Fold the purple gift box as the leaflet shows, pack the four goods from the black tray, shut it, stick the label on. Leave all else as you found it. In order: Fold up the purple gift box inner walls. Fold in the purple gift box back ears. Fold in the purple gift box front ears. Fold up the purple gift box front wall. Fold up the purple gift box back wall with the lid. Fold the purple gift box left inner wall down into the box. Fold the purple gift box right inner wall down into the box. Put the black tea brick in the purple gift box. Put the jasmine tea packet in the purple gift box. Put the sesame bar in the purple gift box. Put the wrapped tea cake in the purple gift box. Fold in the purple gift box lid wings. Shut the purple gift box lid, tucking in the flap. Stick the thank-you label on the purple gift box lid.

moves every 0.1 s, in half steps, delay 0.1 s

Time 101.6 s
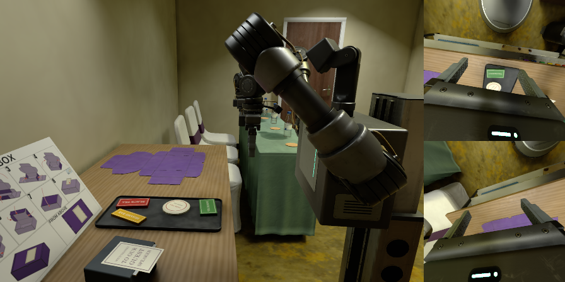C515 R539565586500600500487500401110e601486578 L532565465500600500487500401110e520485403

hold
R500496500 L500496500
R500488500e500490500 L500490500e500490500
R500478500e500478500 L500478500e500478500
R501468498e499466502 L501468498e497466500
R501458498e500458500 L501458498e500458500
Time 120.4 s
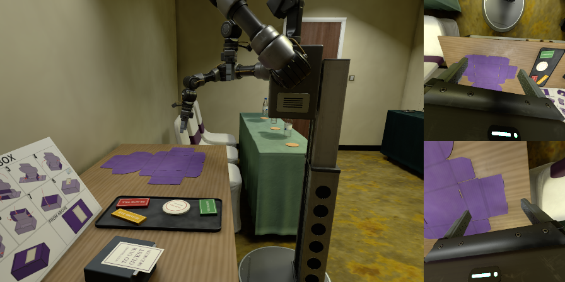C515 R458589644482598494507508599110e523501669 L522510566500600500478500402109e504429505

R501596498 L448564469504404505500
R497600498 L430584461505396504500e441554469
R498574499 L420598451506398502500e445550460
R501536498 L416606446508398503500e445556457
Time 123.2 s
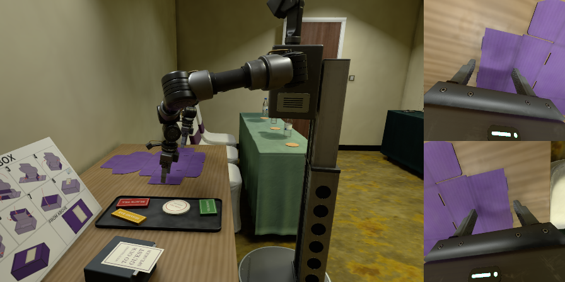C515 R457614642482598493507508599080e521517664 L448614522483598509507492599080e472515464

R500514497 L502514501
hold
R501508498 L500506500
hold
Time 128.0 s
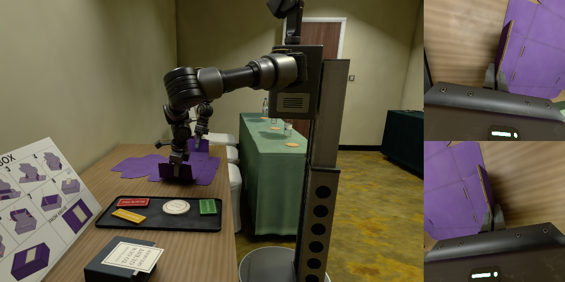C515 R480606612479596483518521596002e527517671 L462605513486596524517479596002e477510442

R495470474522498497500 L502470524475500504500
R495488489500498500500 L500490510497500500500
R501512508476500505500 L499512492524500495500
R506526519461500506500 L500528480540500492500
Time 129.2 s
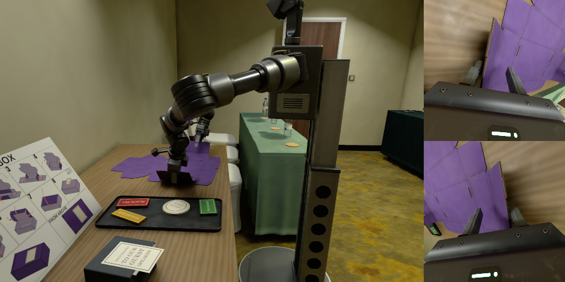C515 R480608613475588460516545588062e540523680 L462608511491588546516455588061e486516427

R423500513500500500500e456490468 L425500514e474492538
R400498518 L400498518500500500500
R399496515503500500490 L399496520497500500490
R415496507507502500500 L416496520493498502500
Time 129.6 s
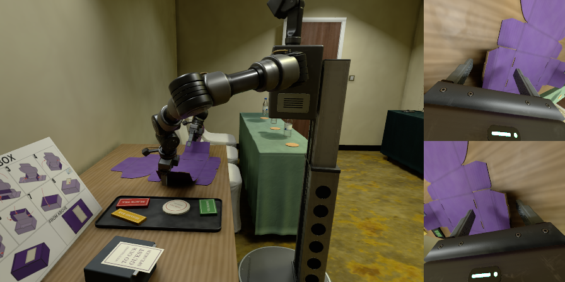C515 R468608615475588459516546588090e533522675 L450607514490588547517455588090e482515433

R434492496514502501500 L439492525488498506500
R459492485523502502500 L467492528478498509500
R476494475530502502500 L486494532472498511500
R488496469533502502500 L498496536468498514500
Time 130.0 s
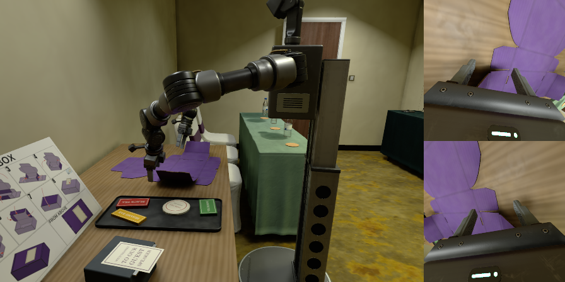C515 R454607615475591467516538591080e523520665 L437606518488591540517462591080e477513445

R493504465536502502500 L506502536468498514500
R498520462534502500500 L513520537468498514500
R504538458532502501500 L517538537471498513500
R503532472520502500500 L514534525
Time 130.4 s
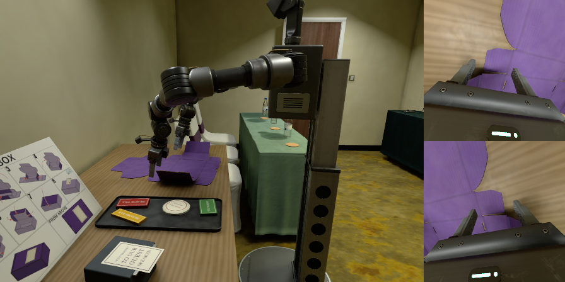C515 R452608609473596488517517597080e514518653 L437607526479596520518484597080e472511461

R502516487509500502500 L506514512492500504500
hold
hold
hold
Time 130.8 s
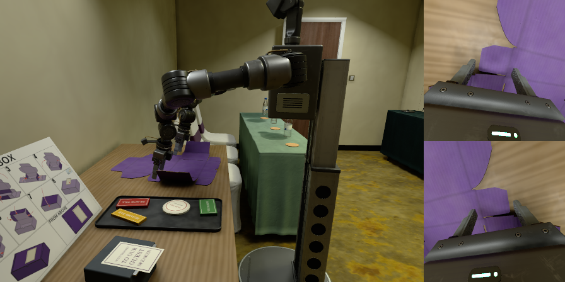C515 R452612605473596497518508598080e511520647 L439612529475596512518492598080e471513469

R500512497 L499514502500500497500
R499524494500502500500 L499528502
R499528494 L500532503
R499520494 L500522503
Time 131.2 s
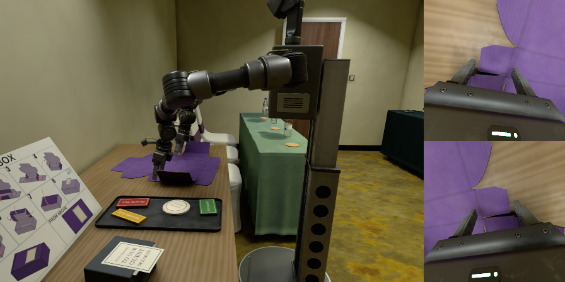C515 R453613605473596497518508598080e511521646 L439613529476596512518493598080e471515471

R498510489 L500510510
R499500484 L504500515
R499492484 L504492515
R497478490 L500480510503500500500e496482502
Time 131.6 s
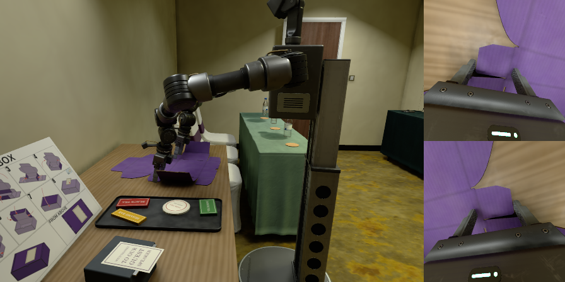C515 R452616603473596498518507598081e510523644 L439616530476596511518493598081e472517473

R497462488494500501500 L502462514508500499500
R499450482489500502500 L504450518513500499500
R497444473483500503500 L507442528517500497500
R495448469483498503500 L506448529517500497500
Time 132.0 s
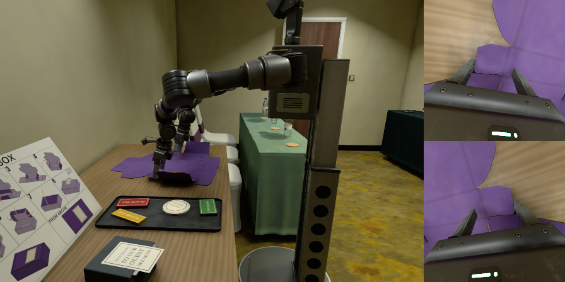C515 R452611602473596496519509598082e510520646 L439611531476596514518490598082e471513471

R498472489486498502500 L502472511515500496500
R502502514489500502500e516502529 L497504488
R501534528489500502500e522518531 L492534474510500497500
R500550527489500502500 L491548476511500498500
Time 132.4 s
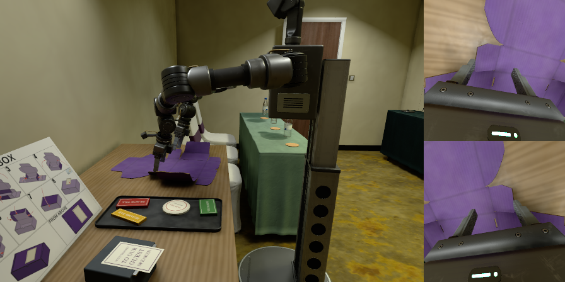C515 R452605600471595488518518597080e512517650 L440605533478595521517482597080e471510466

R499546514492500501500 L493544485
R498526503493500502500 L498528499507500500500
R497506490494500501500 L500508510506500499500
R498494486494500501500 L504494515506500499500
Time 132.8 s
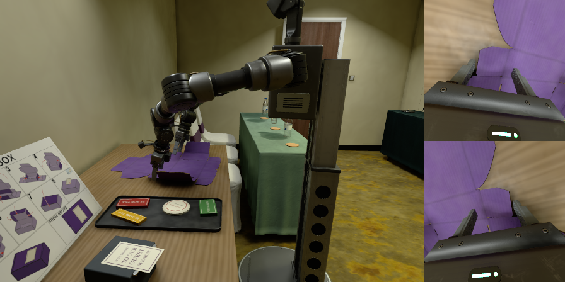C515 R451613604470594483518523596080e515522653 L438613530479594527517477596080e473516462

R498476479493500502500 L505474521508500499500
R497460473490500503500 L505460526511500498500
R494452461489500502500 L506454539511502498500
R491456451487500501470 L509456549511502498470
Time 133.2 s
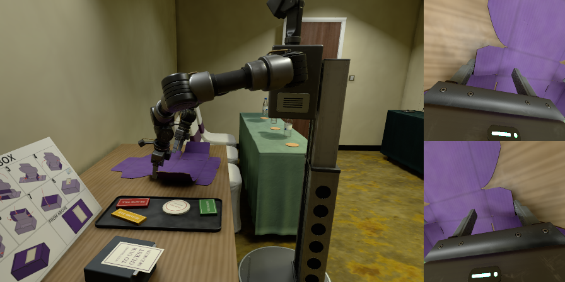C515 R451609601469593479518527595082e515521654 L439609532479593530517473595081e473515460

R492470454489500502500 L508466546511500498500
R494480458489498502460 L509480542512500497460
R494492458486496495460 L508494540510502490469
R491504458485494489462 L506506542509506484479
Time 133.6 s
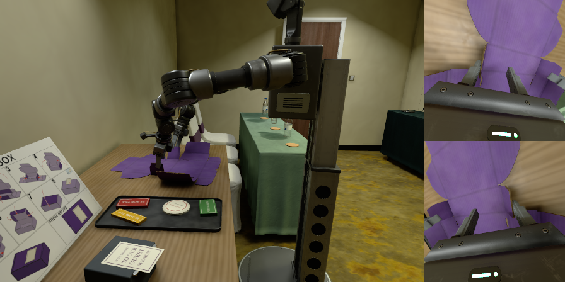C515 R450602593469591472517534592066e514519652 L440602541481591537517466592049e472513462

R487520453485496489500 L504518548509506487500
R488530452488496493500 L506530549510504490500
R491538451491498498500 L507538548509502494500
R493534465494500501526 L507534535506500499526
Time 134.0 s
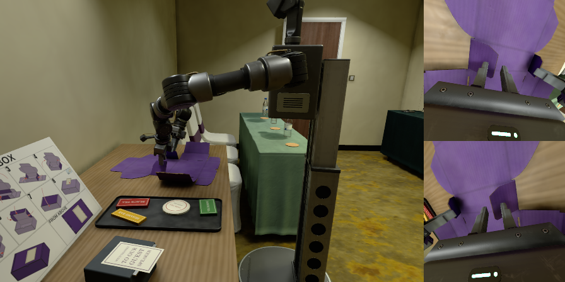C515 R448605584475590463517541589028e511523645 L442605550490590543517459590028e472517469

R503506500502502501500 L503504500499500502500e499496502
R509470539508502503500 L496470462494498505500e494466471
R514454565514504508500 L490454436489496512500
R526462566516506512525 L502462430488494516531
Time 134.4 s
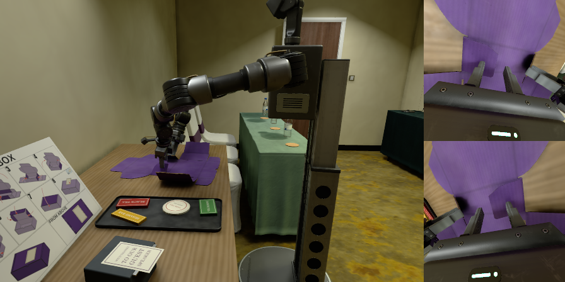C515 R447607583475590463517541589054e511524645 L442607551490589543516458589049e472517470

R558478540514504508500e529480559 L541478441491496513500
R592494513509502502500e529490551 L580494455492498504500
R614504500510498490500 L607506459486502495500
R621510504516496482500 L610510455479502487500
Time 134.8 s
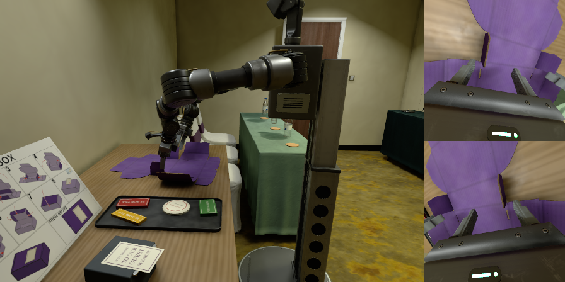C515 R458602591469591472518534592079e516520656 L448602539481591537517466592080e473512458

R620512509519496477500 L611510450473504485500
R621514512521496475500 L608512448472504484500e493484522
R618514512522496474500 L607514449470506483500e491486533
R615516512521494475500 L604518450472504484500e492496534
